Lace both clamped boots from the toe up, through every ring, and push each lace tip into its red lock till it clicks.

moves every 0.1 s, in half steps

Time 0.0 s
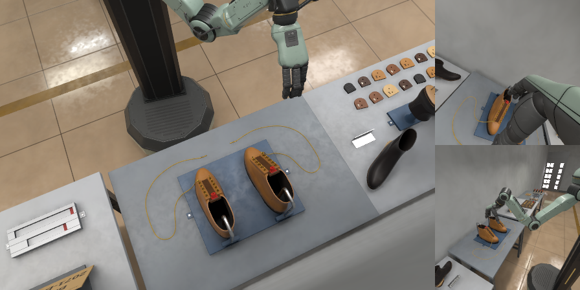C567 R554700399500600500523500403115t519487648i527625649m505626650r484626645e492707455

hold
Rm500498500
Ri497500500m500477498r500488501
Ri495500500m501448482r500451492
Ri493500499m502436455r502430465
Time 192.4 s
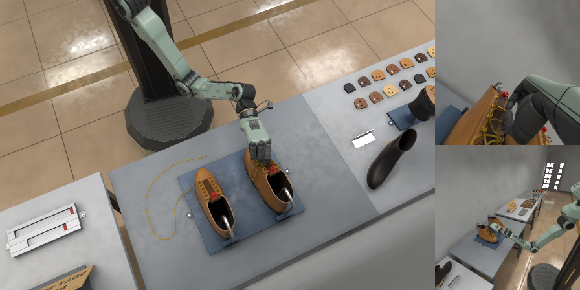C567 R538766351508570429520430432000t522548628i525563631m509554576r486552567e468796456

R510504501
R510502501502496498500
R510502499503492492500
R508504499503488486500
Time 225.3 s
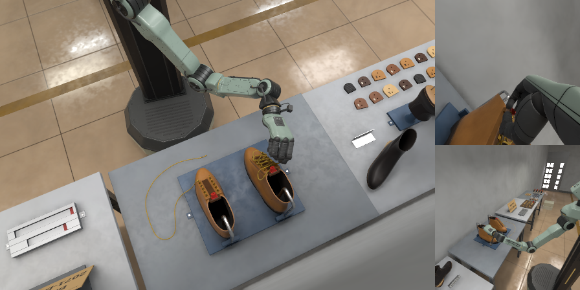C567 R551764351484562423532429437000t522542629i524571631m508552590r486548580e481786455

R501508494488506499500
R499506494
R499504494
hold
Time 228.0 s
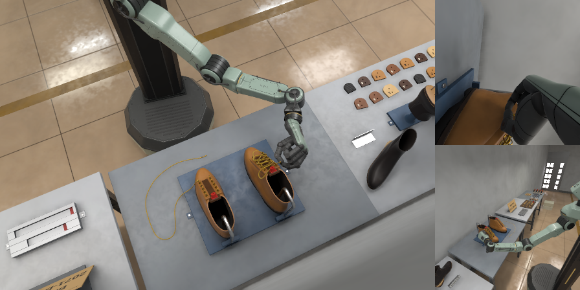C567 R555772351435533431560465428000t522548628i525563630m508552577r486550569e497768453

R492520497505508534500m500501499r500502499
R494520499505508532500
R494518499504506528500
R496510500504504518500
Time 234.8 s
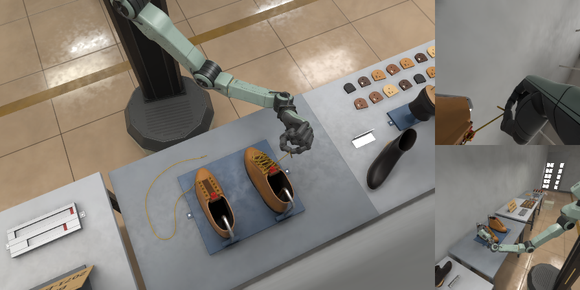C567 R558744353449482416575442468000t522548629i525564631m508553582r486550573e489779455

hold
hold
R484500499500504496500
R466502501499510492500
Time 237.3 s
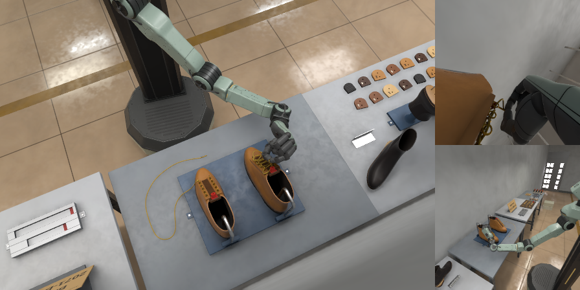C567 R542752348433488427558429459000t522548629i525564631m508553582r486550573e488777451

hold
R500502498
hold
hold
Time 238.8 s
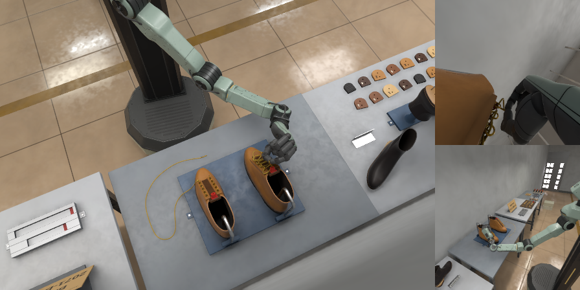C567 R542752348433488427558429459000t522548629i525564631m508553582r486550573e488777451

R502502498m500500501r500500501
R502504498
R502504496t501504498i501495498
R502504496i501495497
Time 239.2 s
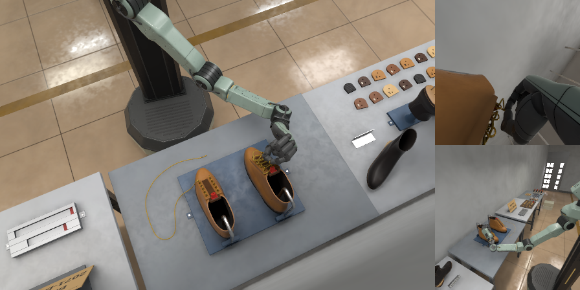C567 R543753347433488427557429459000t522548629i526564631m508553583r486550574e489776450

R504506496t501505497i501494497
R504506496
R502506496t501507496i500493496m500500499r500500499
R502506498
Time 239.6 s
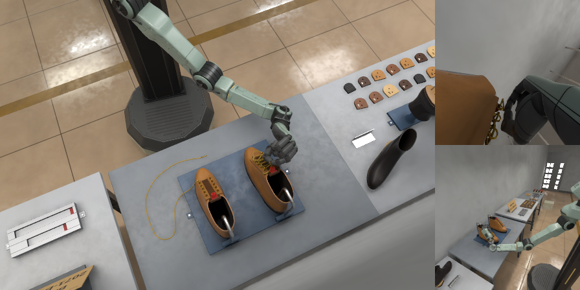C567 R543753347433488427558429459000t521548629i525563631m508553583r486550574e489775450

Rt502508496i501492495
hold
Rt502509495i502491494m500500499r500500499
hold
R500502500t502510495i502490494m500500498r500501498
R500500500t502511494
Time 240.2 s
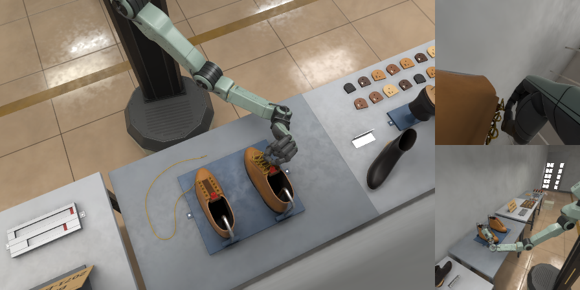C567 R543754347433488427558429459000t521548629i525563631m508553581r486550572e489775450

Rt503511494i503489493m500500498
hold
Rt503513493i503488492m500501498r500500499
hold
Ri503487492r500500499
Rt502509495i502492494m500500502r500499501
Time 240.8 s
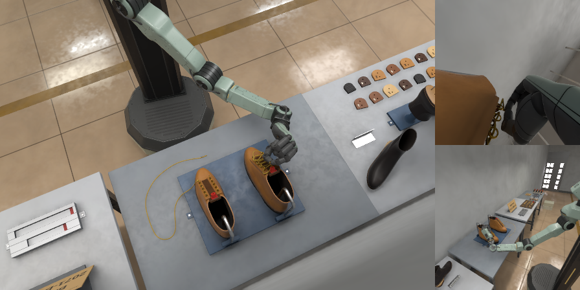C567 R543754347433488427558429459000t521548629i525563631m508554578r486551570e489775450

Rt501500498i500501498r500499506
Rt501494500i499507500m500500506r500497508
Rt501493500i499508500m500499505r500499507
R500498502i499507501m500500504r500500504
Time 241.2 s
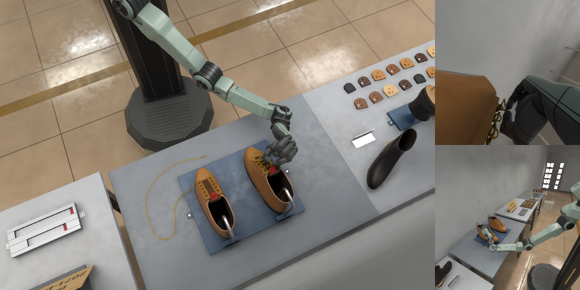C567 R543754347433488427558429459000t522543628i524570631m508553584r486548578e489775450

Ri500503500m500500503
Rr500500501
R500500500502498500500i500499500m499500503
R502500504512494497500m499499503
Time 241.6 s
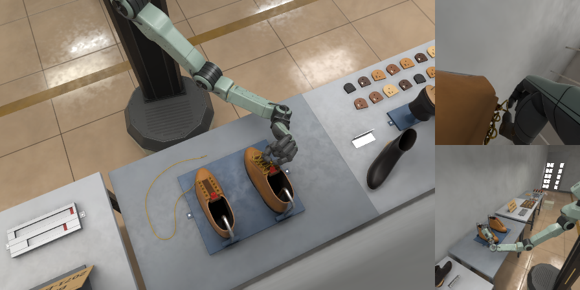C567 R543754347434489426558430458002t522541628i524571631m508553587r486548580e489776450

R505498512522488496500t500501500m500500502
R506492518526484494500m500500502
R504490518530482493500m500500501
R499488516530480493500
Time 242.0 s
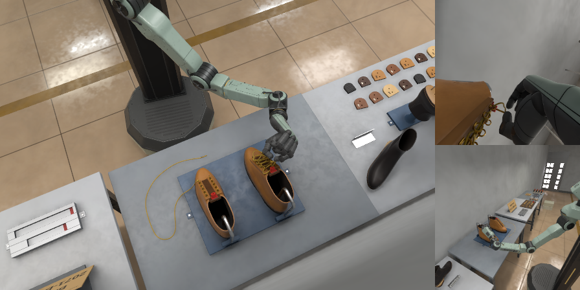C567 R544753350442506419560436452001t522542628i524571631m508553590r486548580e485783455

R497484516530480493500
R497488512520488494500
R500496504508496497500
hold
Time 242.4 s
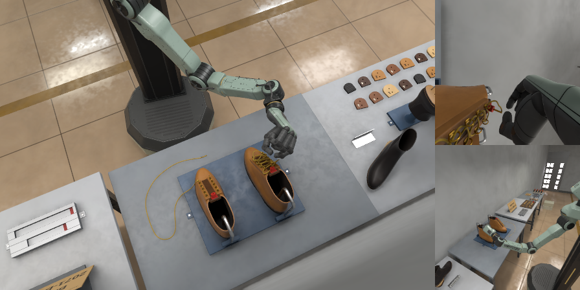C567 R544751352450520416563441449001t522542628i524571631m508552590r486548580e482786457

R500500498
Ri500499500
R496496498507492485500t500503501i501496500
R492494497517484468500t500504500i501495500
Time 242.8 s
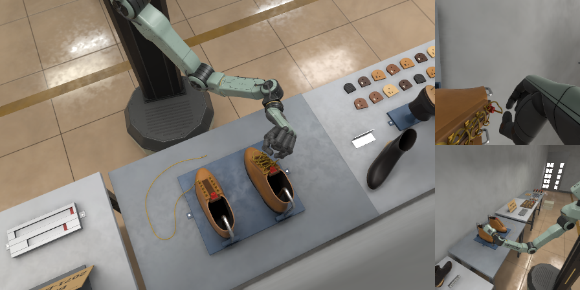C567 R545751352456528415560438449000t522543629i525569631m508552590r486548580e482786457

R487492493525480460500t500504500i501495500
R487492493526478456500t500504500i500495500
R489494493524478456500i500496500
R489496491524478456500t500504500
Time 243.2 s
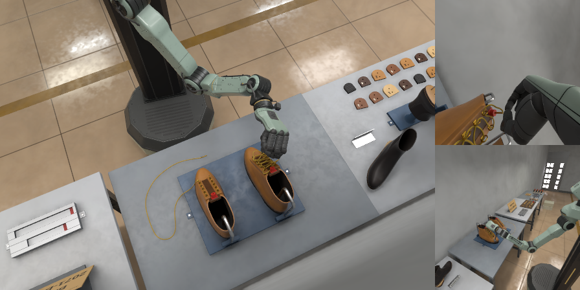C567 R543751350484554418547431445000t522547629i525564631m508552590r486548580e478789454

R489498491524478456500t500502498i500497498
R489500491524478456500t501507496i502492495m500500497r500500497
R491504491525478458500t500502498i500496498m500500496r500500496
R493506489525478458500i500497499m500500496
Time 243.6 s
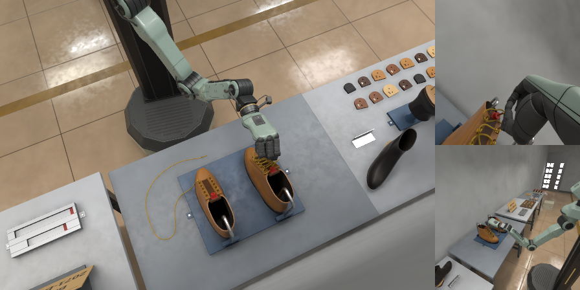C567 R543752349518569430533429438000t522548628i525563631m508552586r486548576e471791450

R497508490518484470500m500500496r500500497
R499508492509492485500t500501499i500498499m500500496r500501497
R501508494
R504508496
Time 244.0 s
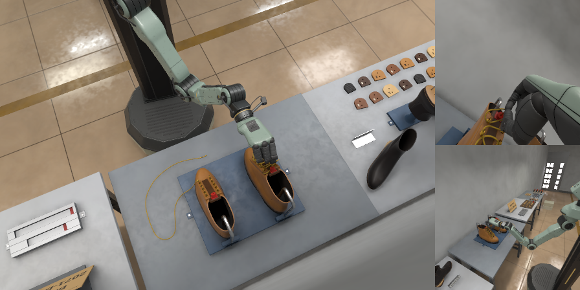C567 R543754347529571435529429436000t522547628i525562631m508553582r486549573e467792447

R502508496500500500500
R501510494i500499500
R503512492t501506498i501496498m500500501
R503514490t502512494i502490494m500500499
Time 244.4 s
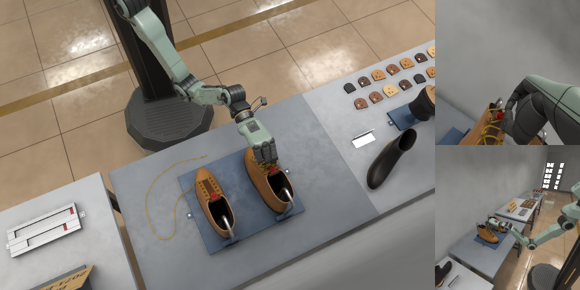C567 R543754347530570435529429436000t522548628i526562629m508552582r486549573e467792447

R503514488t503517491i503485491m500501497r500501498
R505516488m500500496r500501497
R505518490m500500497r500501497
Rm500501497r500501497
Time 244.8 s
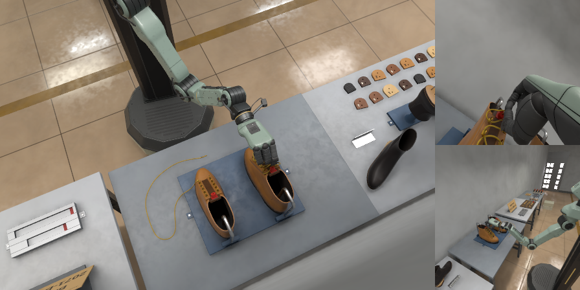C567 R544755346530570435529429436000t522548627i526561629m508553578r486551570e467792447

Rr500501497
Rm500501498
hold
hold
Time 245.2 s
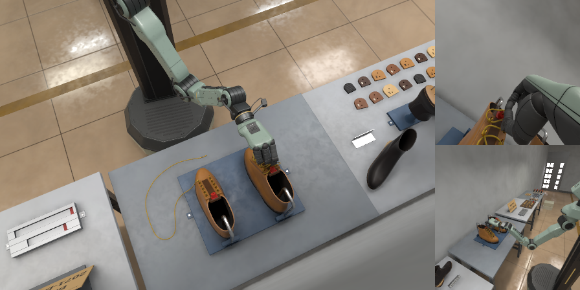C567 R544755346530570435529429436000t522548627i526561629m508554576r486551568e467792447

R500506498t503513493i502489493m500499501r500500501
R496498504t501504497i500499498m500499506r500498506
R489490507496502500500t501495500i499508501m500498510r500497509
R477482508490504501500t500493501i498510502m500499507r500500508
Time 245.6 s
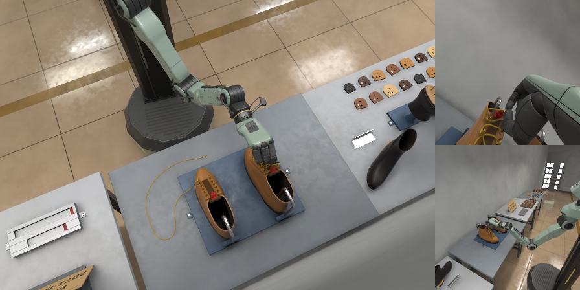C567 R542754347529569434528428437000t522546627i525566629m508552584r486549575e467792448

R468482507486506501500r500499507
R466486501484506501500m500500503
R478494498488504501500
R492498499m500500503
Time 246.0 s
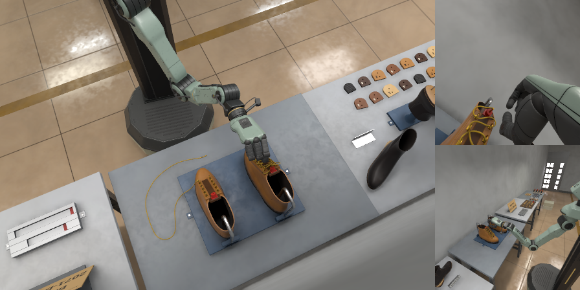C567 R536751347526563427527422443001t522541628i524571631m508552587r486548580e463796450

Rm500501503
hold
R498500500
R489506507504502502500
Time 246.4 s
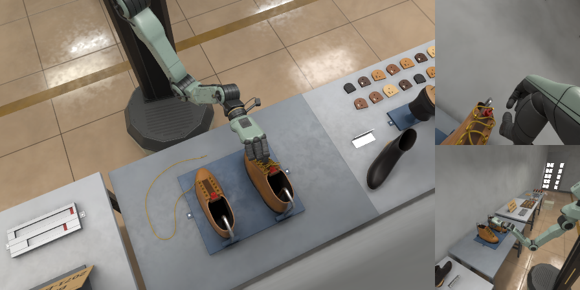C567 R535751347526563427527423443002t522541628i524571631m508553590r486548580e463796450

R473514516510502503500
R460522525516500503500
R447530533520500504500
R435536538525502506500
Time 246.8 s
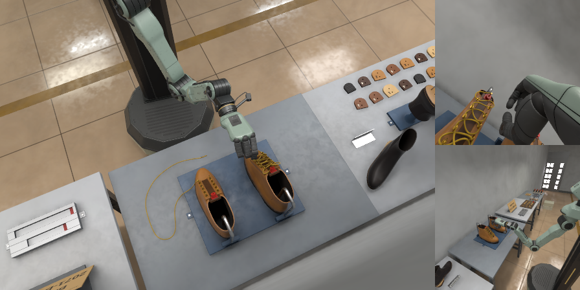C567 R525757354523573435528431433002t522541628i524571631m508553590r486548580e459799452

R427542544531502507500
R424544547533502507500
R424548547533502507500
R423552541533502507500
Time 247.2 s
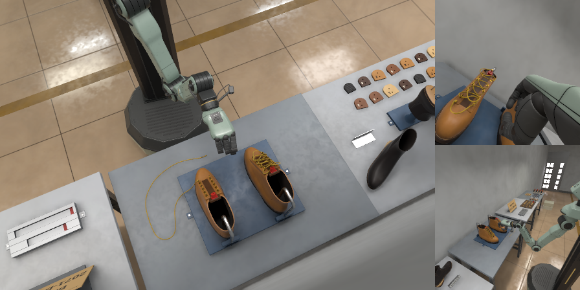C567 R510767364519585451530447420002t522541628i524571631m508553590r486548580e453802454

R423554537533500509500
R424560531535500509500
R430566522535502509500
R435572512535502509500
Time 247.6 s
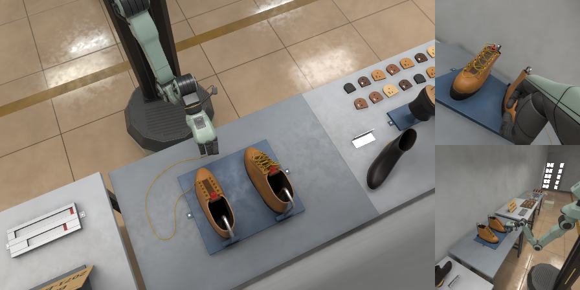C567 R494781371514595473532470410002t522541628i524571631m508553590r486548580e445805455

R440574503533502507500
R448568498529502508500
R454562498525502508500
R464550497520502504500
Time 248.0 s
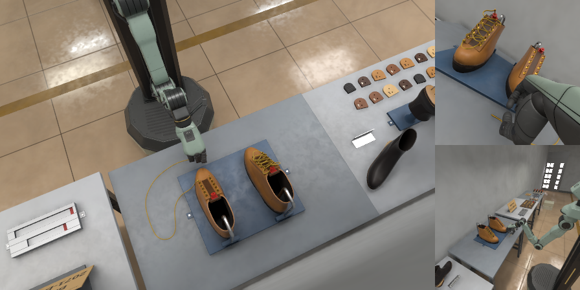C567 R480798373508600497532495405002t522541628i524571631m508553590r486548580e439806454

R474538498516500503500
R486522499508500503500
R494508499
hold
hold
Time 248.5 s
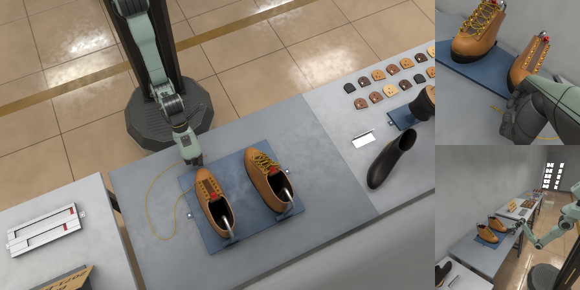C567 R477802373507600502532500405002t522541628i524571631m508553590r486548580e437806454

R508510497
R514518497
R512520497
R508518497
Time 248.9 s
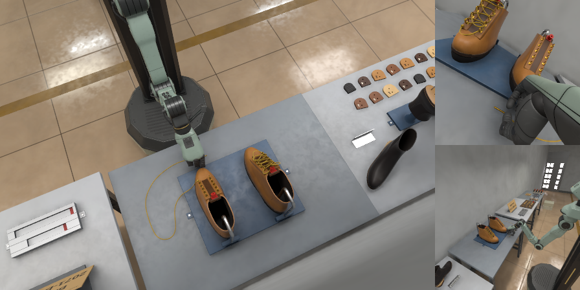C567 R479805372506600502532500405002t522541628i524571631m508553590r486548580e437807455

R504514498
R502512500
R502512500i500501500
R500512500
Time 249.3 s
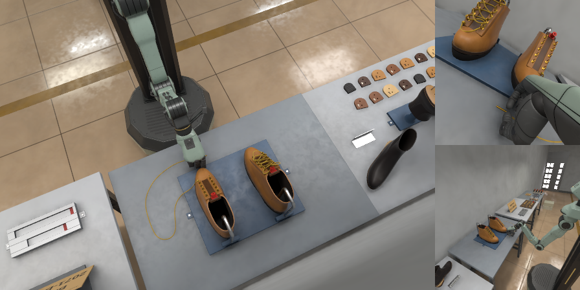C567 R480807372507600502531499405001t522541628i524569630m508553590r486548580e436808457

hold
Ri499503501
Ri499504501
hold
Rt501502500i500501502
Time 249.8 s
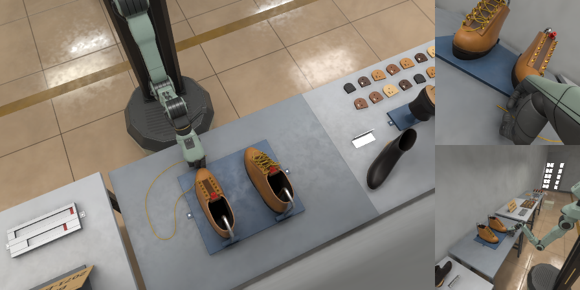C567 R480808372507600501532499405001t522541628i524569629m508553590r486548580e436808458

Rt500505500i500497501
Ri500497501
Rt500504500i500496501
Rt500503501i500496501
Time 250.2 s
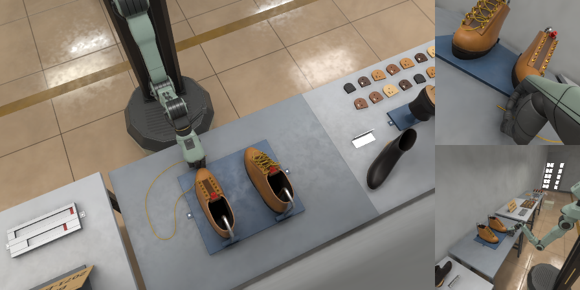C567 R480808372507600501531499405000t522546628i525566630m508553590r486548580e436808458

Rt500503500
Rt500501500i500500501
R500504500t501502498i501497498m500500499r500500499
Rt501505497i501495497m500499496r500500496
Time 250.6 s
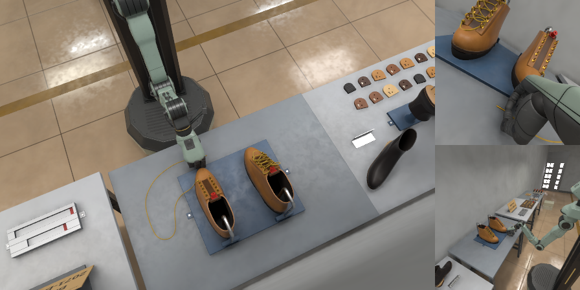C567 R480808372507600502531500405000t522547629i525564630m508553589r486548579e436808457

R500504500502500500500t501507496i501493496
Rt501507497m500500496r500500496
Rm500500496r500500497
Rm500500496r500500497
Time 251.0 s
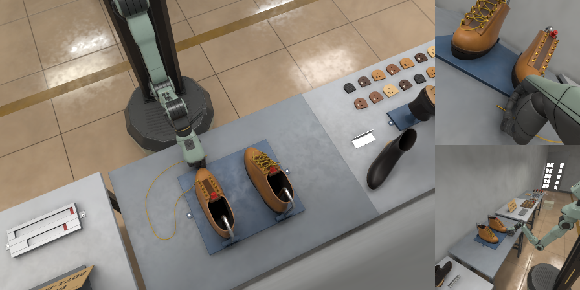C567 R480808372507600502531500405000t522548628i525564630m508552584r487548574e436808457

Rm500500496r500501497
R500502502m500500496r500501497
R500496502
R500488500m500500496r500501497
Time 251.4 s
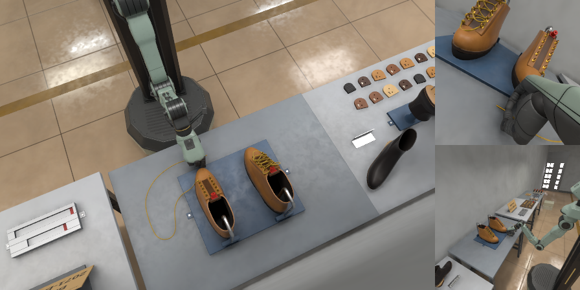C567 R480807372507600503531500405000t522548628i525564630m508552579r486549571e436808457

R502480500t500505497i501494497m500501497r500501497
R500480500498500500500t500503498i500496498
R500480500496500498500t500502499i500497499m500501500r500501499
R504476500492500497500m500500502r500500501
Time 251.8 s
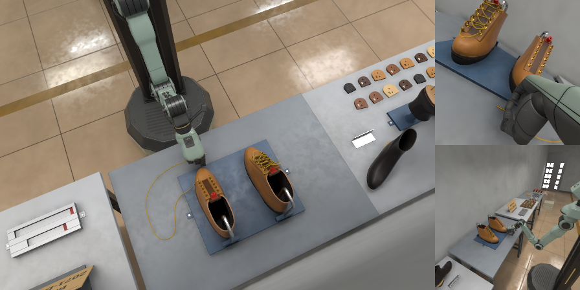C567 R480803372508600500531498405000t522547629i525563631m508553577r486551568e437807455

R506470499484498495500r500500502
R508466499475498494500m500500502
R510464499471498492500
R510464499469496491500t501503498i501497498
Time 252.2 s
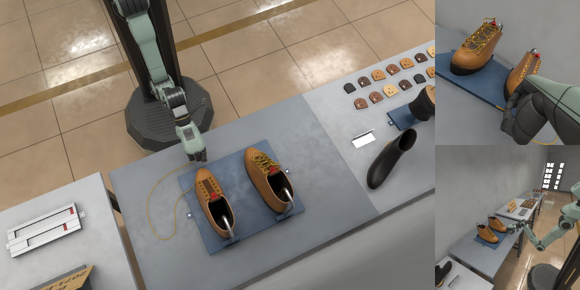C567 R482796371512598484532481407000t522547629i525563631m508553579r486551570e436809459

R508464499469496491500
R508466499473498492500
R506480499484498495500t500505498i500496498m500500499r500500499
Rt500504498m500500498
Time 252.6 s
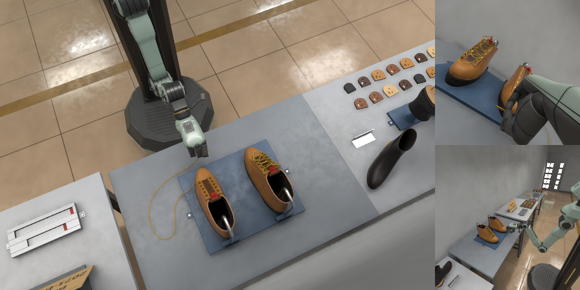C567 R484789370518593466533462413000t522547629i525563631m508553579r486551570e434811466

Rt500503499i500497499m500500499
Rm500500501r500500501
hold
hold
hold
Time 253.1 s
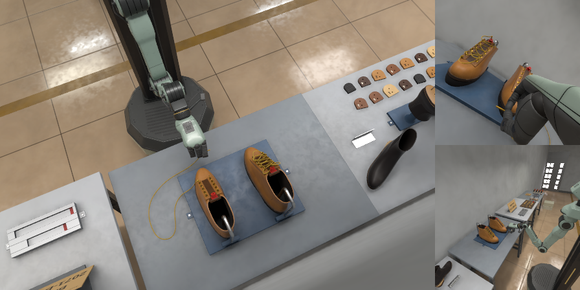C567 R484789370518593466533462413000t522547629i525563631m508553579r486551570e434811466

R493484491494502497500
R488468481490502495500
R484458475485502493500
R479450468483502493500
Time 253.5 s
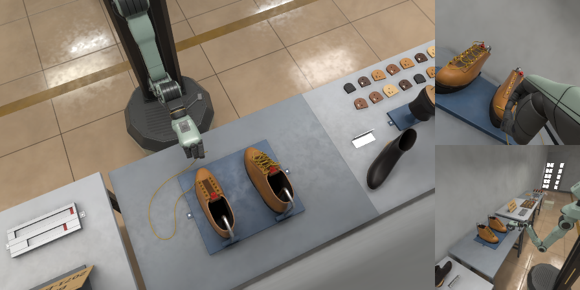C567 R481782365521588458530453417000t522547629i525563631m508553579r486551570e434811464

R475440462479504492500
R472432458477504490500
R472430458475504490500t501504498i501497498m500500501
R470430456475504490500t500504498
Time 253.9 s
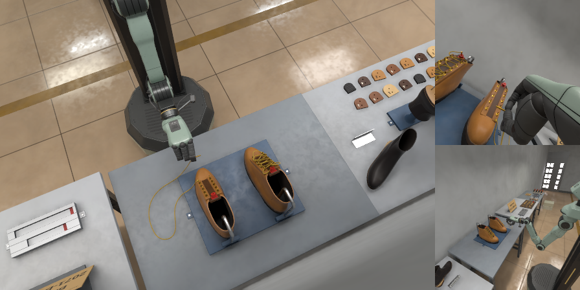C567 R476766355526578443524438425000t522547629i525563631m508553579r486551570e433809459

R472436454475504488500i501496498m499500500
R476450456473504488500t500505498m500500498r500500499
R485488463471504488500i501495497r500501498
R494528474473504488500t501507497i501494497m500500498
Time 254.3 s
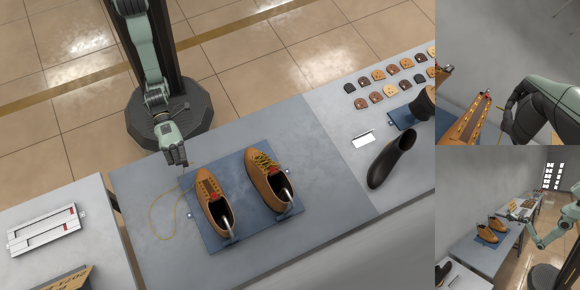C567 R471758345530563428516423439000t523548629i526563631m508553578r486551569e430809458

R503558486477504490500t501507496i501493496m500501498r500501498
R509570491479504492500
R514566497483502493500
R518556498490502495500
